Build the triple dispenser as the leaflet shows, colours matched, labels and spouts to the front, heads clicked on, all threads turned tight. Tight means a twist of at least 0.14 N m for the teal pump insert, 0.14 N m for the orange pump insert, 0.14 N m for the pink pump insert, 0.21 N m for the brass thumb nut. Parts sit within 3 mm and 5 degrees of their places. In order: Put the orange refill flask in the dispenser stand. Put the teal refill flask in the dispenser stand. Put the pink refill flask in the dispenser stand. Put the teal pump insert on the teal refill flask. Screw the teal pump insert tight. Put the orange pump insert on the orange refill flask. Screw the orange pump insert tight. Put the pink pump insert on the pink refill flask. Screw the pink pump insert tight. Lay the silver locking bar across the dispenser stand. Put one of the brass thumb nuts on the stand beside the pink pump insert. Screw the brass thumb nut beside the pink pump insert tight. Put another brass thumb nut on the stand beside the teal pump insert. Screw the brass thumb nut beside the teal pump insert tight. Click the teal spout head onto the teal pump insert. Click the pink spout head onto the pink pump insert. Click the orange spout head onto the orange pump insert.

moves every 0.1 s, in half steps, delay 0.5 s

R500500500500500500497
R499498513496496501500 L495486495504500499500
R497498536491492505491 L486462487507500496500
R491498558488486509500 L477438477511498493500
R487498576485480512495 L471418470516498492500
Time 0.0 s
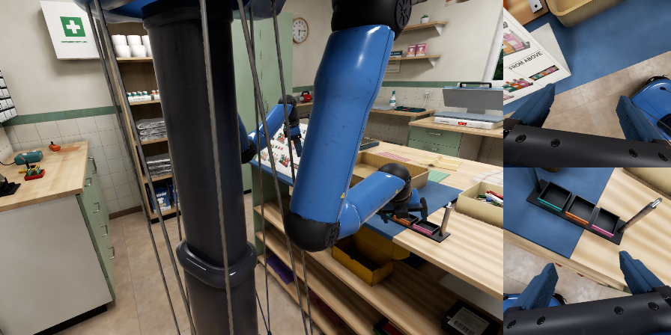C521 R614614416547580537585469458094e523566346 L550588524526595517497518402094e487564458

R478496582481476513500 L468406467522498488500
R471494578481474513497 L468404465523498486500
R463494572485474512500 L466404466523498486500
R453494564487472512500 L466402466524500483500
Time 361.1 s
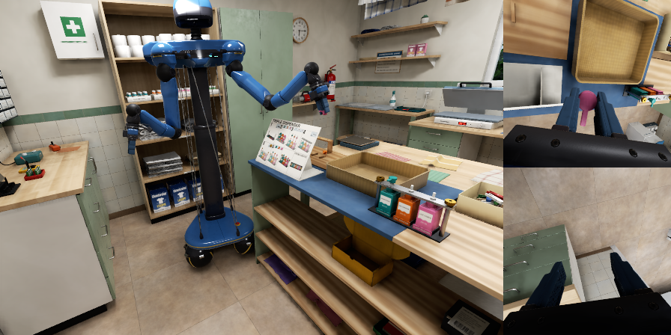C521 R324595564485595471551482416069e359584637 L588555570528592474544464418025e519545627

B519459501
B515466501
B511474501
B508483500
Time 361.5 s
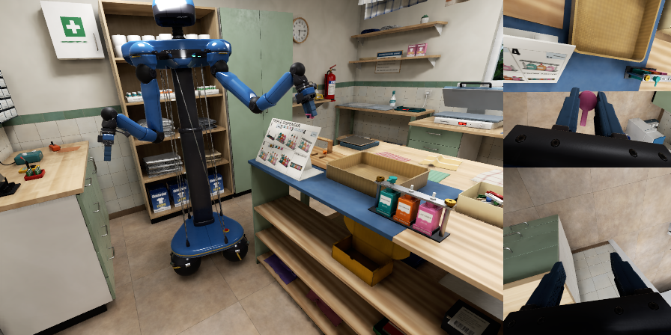C521 R303595544486595471551482416069e339584618 L567555550529592475544464418025e499545608

B504492500
B501499500
B502502500
B505502500
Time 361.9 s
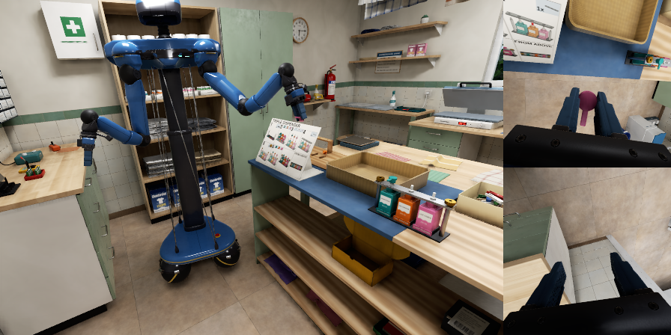C521 R290596530486595471551482416069e327584606 L554555537529592475545464418025e487545596

B508502500
B510503500
B512504500
B515505500
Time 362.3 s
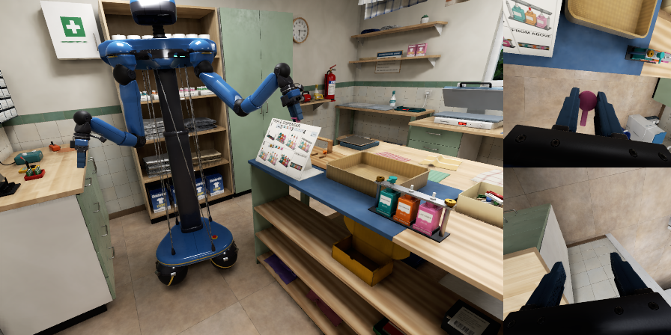C521 R288595528486595471551482416069e326584604 L552555535529592475544464418025e486545595

B517506501
B519507501
B520508500
B523508500
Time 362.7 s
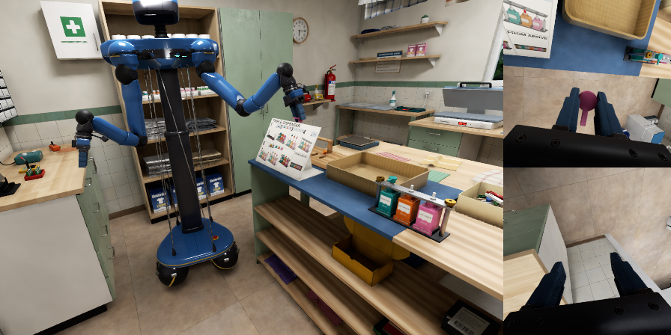C521 R290595525486595471551482416069e329584601 L554555532529592475545464418025e488545591

B525509501
B527509501
B528510500
B529510500
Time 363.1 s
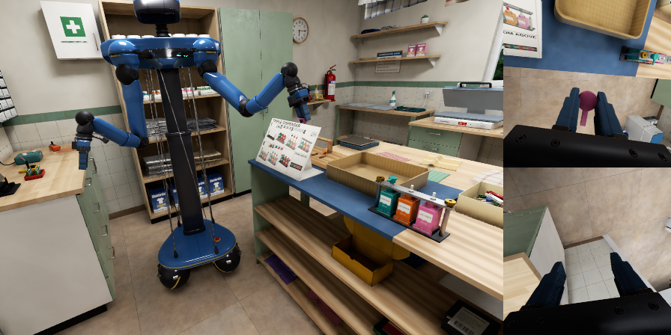C521 R296595519486595471551482416069e334584594 L560555526529592475545464418025e494545584

B531511501
B533511501
B534512500
B534513500
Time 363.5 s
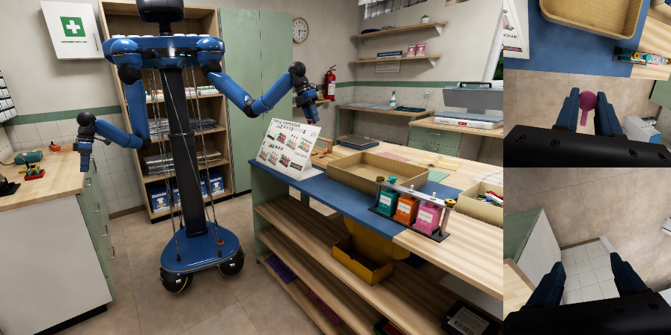C521 R303595509486595471552482416069e342584584 L567555517529592475545464418025e502545575

B536513501
B537513501
B537513501
B537513500
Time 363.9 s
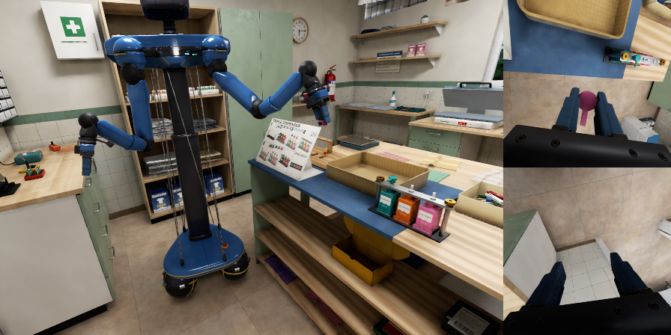C521 R313595498486595471552482416069e352584572 L577555506529592475545464418025e511545563

B538513500
B538513501
B538513501
B538514501
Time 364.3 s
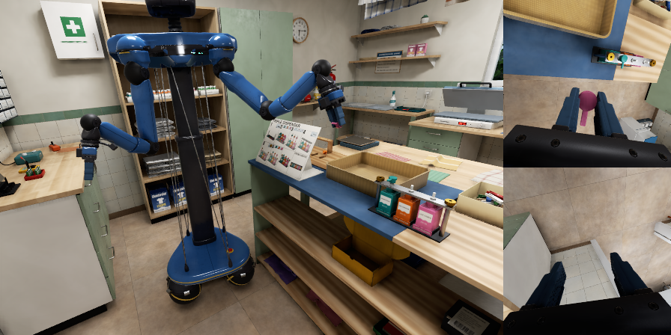C521 R324595484486595471552482416069e363584559 L588555493529592475545464418025e523545551

B538514501
B537513501
B536513500
B536513500
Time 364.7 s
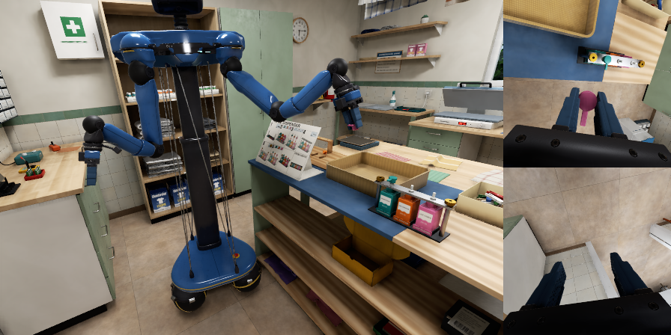C521 R336595470486595471552482416069e374584545 L600555480529592475545464419025e534545537

B535512501
B534511501
B533512500
B532512500
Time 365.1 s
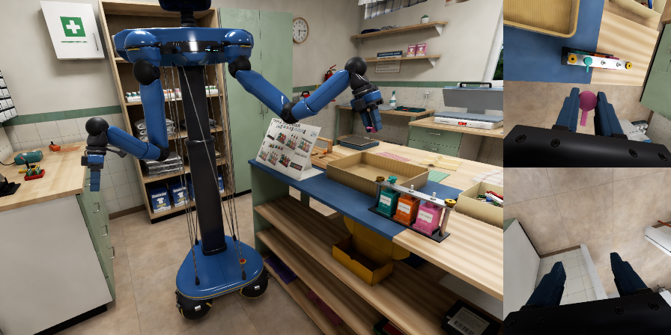C521 R348595456486595471552482417069e386584531 L612555466529592475546464419025e545545524

B530511501
B529510501
B527509501
B525509500
